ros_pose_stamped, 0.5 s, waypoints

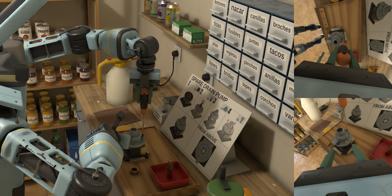R 420 -78 152, 54 65 -53, 77 -64 1, 56. L 522 2 268, -1 0 -100, 92 -39 -1, 32. Base. Camera 79 -1225 877, 32 85 -42, 94 -33 3
right_pose: {position: {x: 0.4202, y: -0.0780, z: 0.1520}, orientation: {x: -0.790, y: -0.376, z: -0.440, w: 0.202}}
right_gripper: {position: 0.0558}
left_pose: {position: {x: 0.5219, y: 0.0022, z: 0.2680}, orientation: {x: -0.833, y: -0.554, z: 0.004, w: 0.002}}
left_gripper: {position: 0.0320}
base: {forward: 0.0000, left: 0.0000, turn_left: 0.000}

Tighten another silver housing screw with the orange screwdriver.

right_pose: {position: {x: 0.4200, y: -0.0782, z: 0.1517}, orientation: {x: -0.790, y: -0.375, z: -0.440, w: 0.202}}
left_pose: {position: {x: 0.5185, y: 0.0014, z: 0.2685}, orientation: {x: -0.409, y: -0.913, z: 0.001, w: 0.004}}
left_gripper: {position: 0.0000}
base: {forward: 0.0001, left: 0.0004, turn_left: 0.000}
